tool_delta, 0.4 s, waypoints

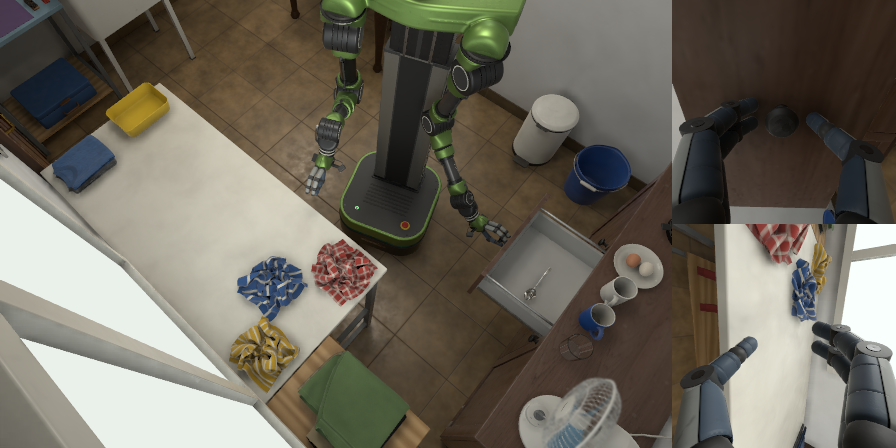R -128 1471 816, -35 47 -81, -19 -88 -43, 60, tips 0 -39 145, 12 39 147, -12 38 146. L 626 1745 724, 73 2 -68, -1 100 1, 53, tips 0 34 145, 12 -36 147, -12 -36 147. Base. Camera 1827, -3 91 42, 100 3 0

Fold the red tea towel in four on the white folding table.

R499500500t500500500i500500500m500500500 L500500500500500500497t500500500i500503499m500502500 B481450500
